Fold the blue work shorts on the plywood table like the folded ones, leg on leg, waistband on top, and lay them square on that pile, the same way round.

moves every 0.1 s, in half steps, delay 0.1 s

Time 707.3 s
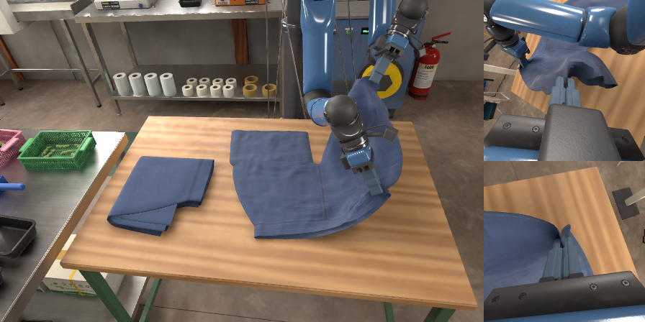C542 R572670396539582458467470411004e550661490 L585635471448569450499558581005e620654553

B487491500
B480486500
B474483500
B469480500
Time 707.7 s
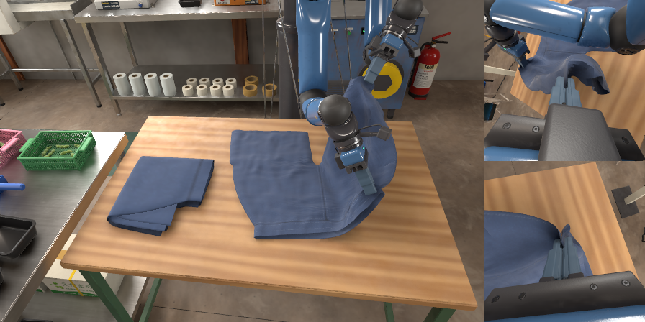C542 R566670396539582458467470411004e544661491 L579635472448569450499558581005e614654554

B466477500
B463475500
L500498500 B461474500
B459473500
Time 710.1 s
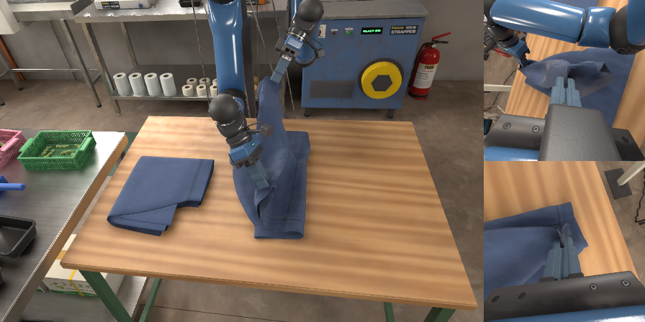C542 R501670407539582458467470411004e479661502 L514635483448569450499558581005e549654565

hold
hold
R504498500 L504500500 B499500499
R510498500 L508500500 B498499498
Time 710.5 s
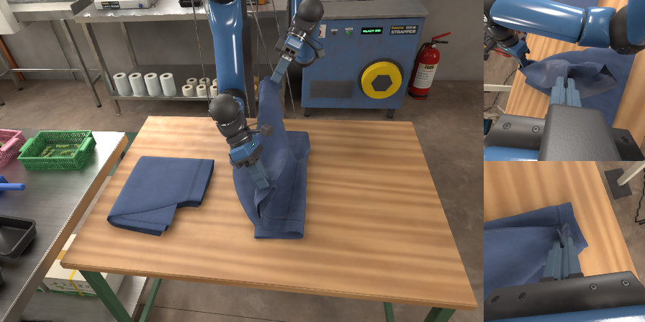C542 R501670407539582458467470411004e479661502 L514635483448569450499558581005e549654565

R516500499500498500500 L510498500500498500500 B497498497
R520500499 L514498500 B497498496
R524498497498498500500 L518498499500498500500 B495498494
R530498497498498500500 L522500499500496500500 B494497493
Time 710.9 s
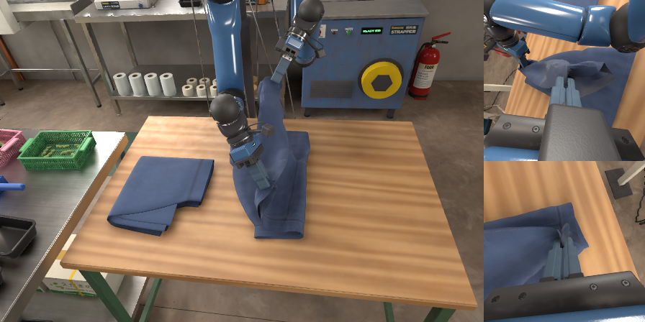C542 R502670407539582458467470411004e478661502 L514635482448569450499558581005e549654565

R534498496500496500500 L526500499 B493496492
R538498496500496500500 L530498498498496500500 B493496491
R544500495500496500500 L534498496498496500500 B491496489
R550500495500496500500 L536498498500496500500 B490496488
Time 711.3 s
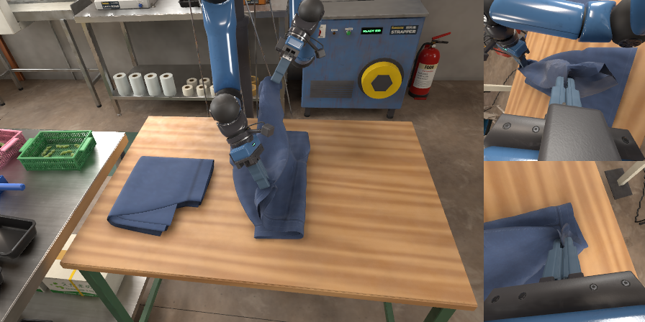C542 R502670407539582458467470411004e475660502 L514635482448569450499558581005e547654565

R554498496498494498500 L540498499500494500500 B490495488
R556498495498494498500 L542498498500494500500 B489494487
R560498494500494500500 L546500496500494500500 B488494486
R562498494500494500500 L548500495500494500500 B487494485
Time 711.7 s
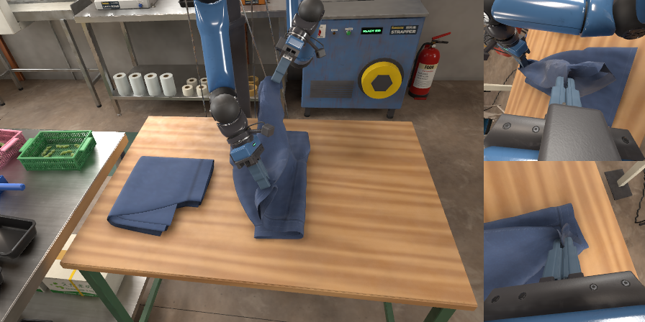C542 R502670407540581458467469411004e471659503 L514635483448569450499558581005e545654565

R566498494498494500500 L550498496498494500500 B487494484
R570498495500494500500 L552498497498494500500 B487493484
R572498494500494500500 L554498496500492500500 B486493484
R571498491498494500500 L556500495500492500500 B485493483
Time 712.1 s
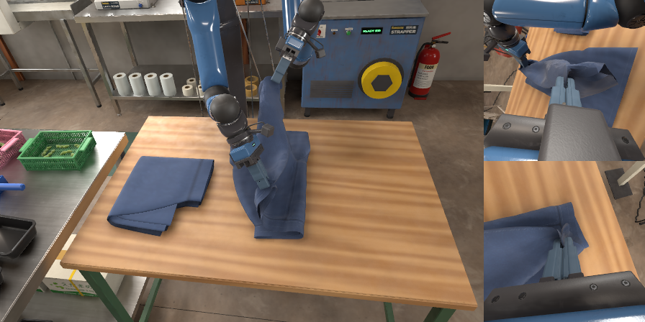C542 R502670408539582458467470411004e466658503 L514635483448569450499558581005e543654565

R574500492498494498500 L556500495500494500500 B485493482
R574498495500492498500 L556498496500494500500 B485493482
R576498493500492500500 L556498497500492500500 B485493482
R576498492500494500500 L556498496500492500500 B485493482
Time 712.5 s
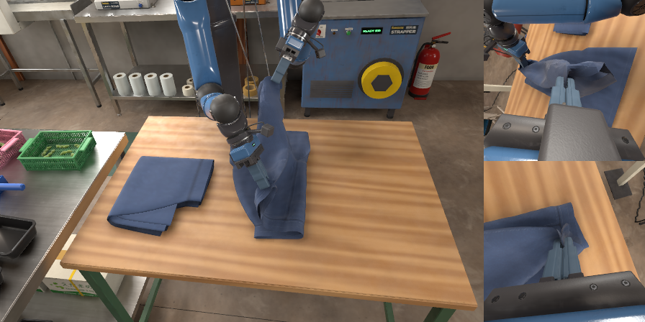C542 R501670408540581458467470411004e460655503 L514635483448569450499558581005e540654565

R576498493500494500500 L558500495500492500500 B485492482
R577498494498492500500 L558500494498492500500 B485492483
R575498494498492499500 L555498496498494500500 B486493483
R573498493500494500500 L555498496500494500500 B486493483
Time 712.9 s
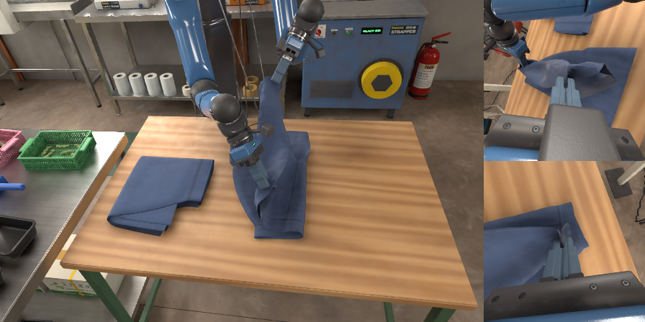C542 R502670407539582458467469411004e456651503 L514635483448569449498558581005e537654565

R573498492500494500500 L557500496500492500500 B486493483
R569498494500494500500 L553500497500492500500 B486493483
R565498494497494499500 L549498497500494500500 B486494484
R563498494497494499500 L547498495500494500500 B487494485
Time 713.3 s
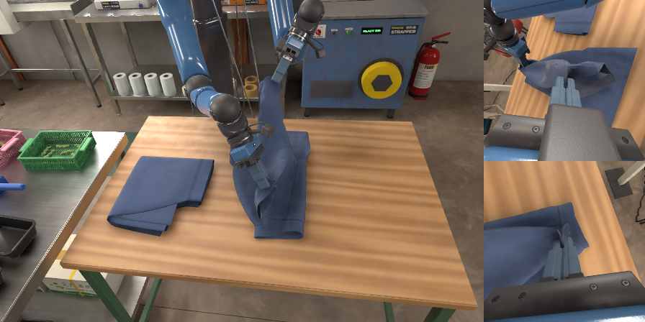C542 R501670408539582458467470411004e452647504 L514635483448569450498558581005e534653565

R561498494500494500500 L547500497500494500500 B488494486
R559498494500494500500 L545498497499494498500 B489494486
R556498495500494500500 L541498496 B489495487
R549498494 L537498497498496501500 B490495488
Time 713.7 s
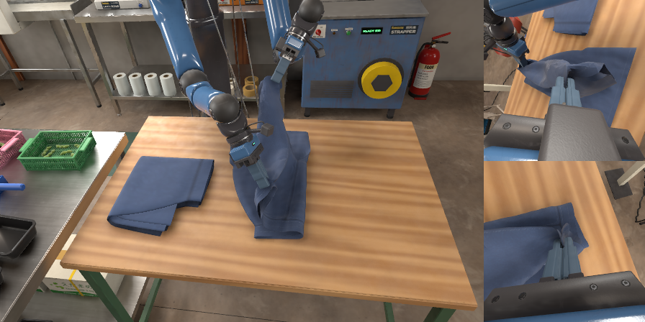C542 R501670408539582458467470411004e448642504 L514635483448570450499558582005e531652565

R544498496498496501500 L533498498498496501500 B491495489
R540498497 L532500498500496500500 B492496490
R535500496500496500500 L527500498500496500500 B493497491
R533498495 L523500499500496500500 B494497493
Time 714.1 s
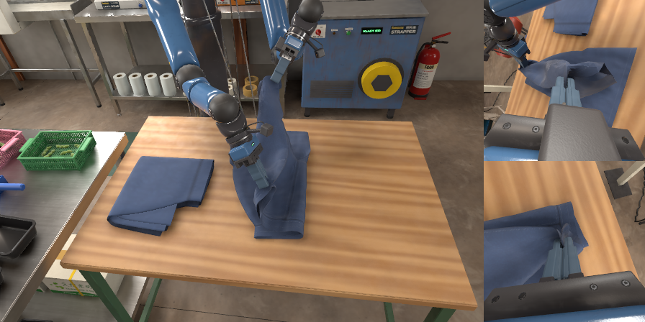C542 R501670408539582457466469411004e446638505 L514635483448569450500558581005e530652565

R528498499500498500500 L521500498 B495497494
R522498499 L517498499500498500500 B496498495
R514500498 L511498500 B496499496
R510500498498498501500 L507498501 B497499498
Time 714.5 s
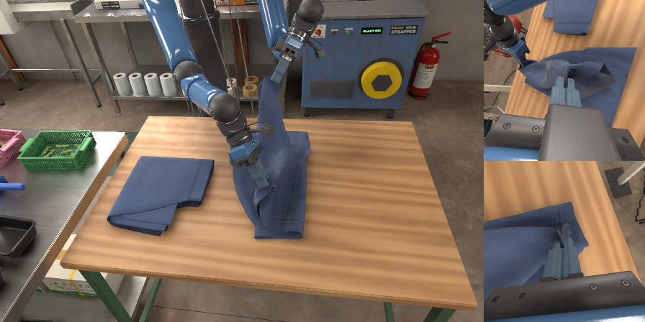C542 R501670408539582458466470411004e445635505 L514635483448570450499558581005e529651566

R506498499
hold
hold
L502500499
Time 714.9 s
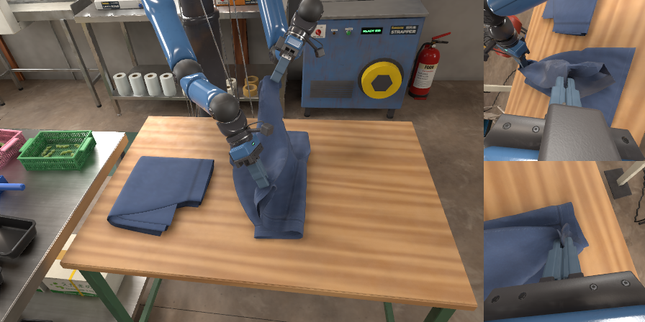C542 R501670408539582457467469411004e445634505 L514635484448570450500558581005e528651566

hold
hold
hold
hold
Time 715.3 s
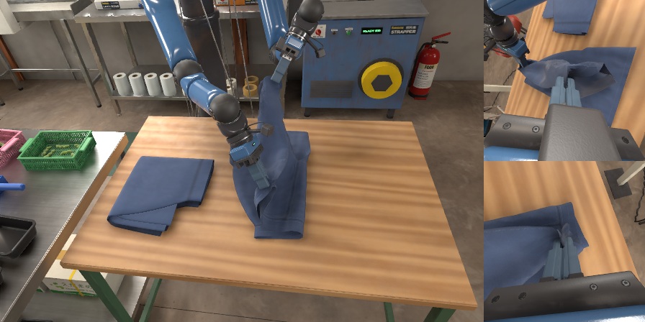C542 R501670408539582457467469411004e445634505 L514635483448570450500558581005e528651566

hold
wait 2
R508492499497500499500 L506494499498498496500
R516484497494500496500 L513490499498498495500
R521480497493500494500 L517486499495496493500
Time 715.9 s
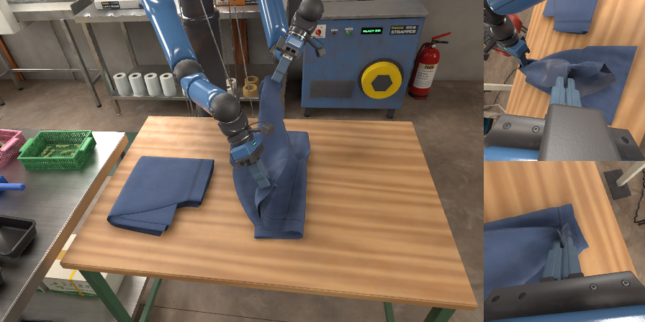C542 R502669408540581457467469411004e445634505 L515634483450570449500558581005e528651566

R521480497493500494500 L519484498494496492500
R524478496492500492500 L519484498493496490500
R526476495492500492500 L521484497493494490500
R529476496490500493500 L523482497495494489500
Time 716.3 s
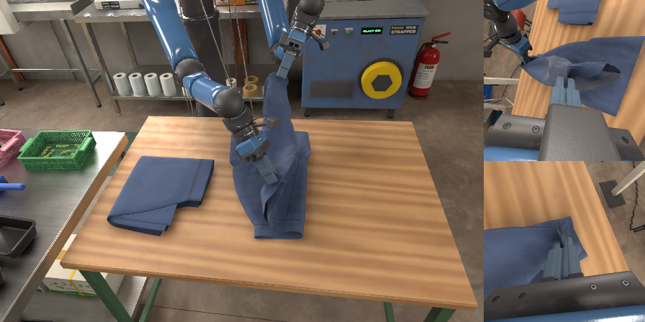C542 R508665407544576453465466413004e447633505 L519631482456571445502562579005e529650564

R531476495490500491500 L525482498495496489500
R531476495490500491500 L527482497493496488500
R533474494490502491500 L529482496493494488500
R535474495490502491500 L529484496493494488500
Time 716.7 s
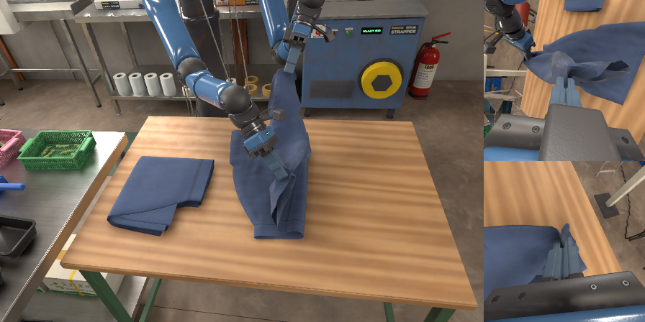C542 R514660405548570447463462415004e449633506 L525627481465572440504565576005e530649563

R535476495490500491500 L529486496493494488500
R534478494490500491500 L531486495494494487500
R534478494490500491500 L533486496494494487500
R537480495490500491500 L533490496492494486500
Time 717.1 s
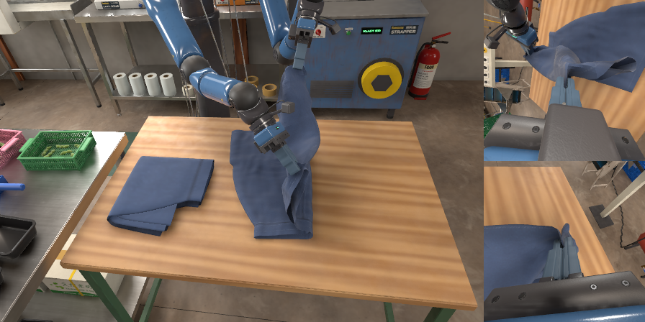C542 R522655404552563442460458418004e452631506 L532624480474572436507568573005e532648562

R538482496490500491500 L533492496492494486500
R537484495490500491500 L533492496493494488500
R537484495490500491500 L533492496493494488500
R535484495491500491500 L533494494493494488500
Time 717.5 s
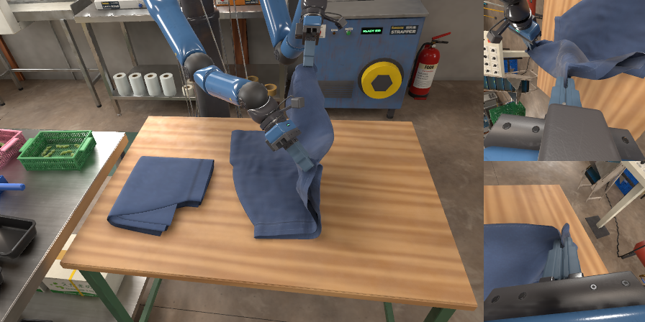C542 R531652403556555438457455421004e455629506 L539623479484571431510571570005e533648562

R533486494491500491500 L533496494494494487500
R531488495490500491500 L531498497495494489500
R531490495490502493500 L530498498493494490500
R529490496493502494500 L527496497493496490500
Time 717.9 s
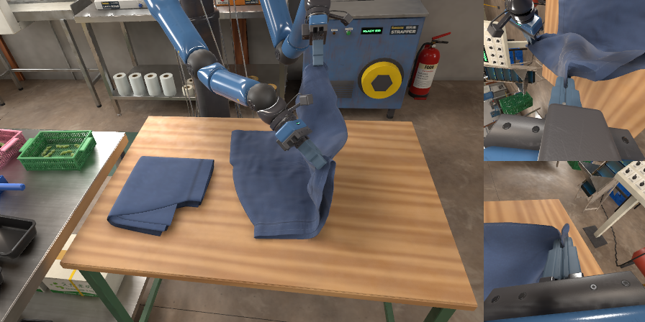C542 R538649401559547435454453424004e458627506 L547622478494569428514572568005e534648563

R527490497493500494500 L525498498496496491500
R523492498493500494500 L523498498496496491500
R519492498493500494500 L517498499495498493500
R511494500 L509498500497498497500
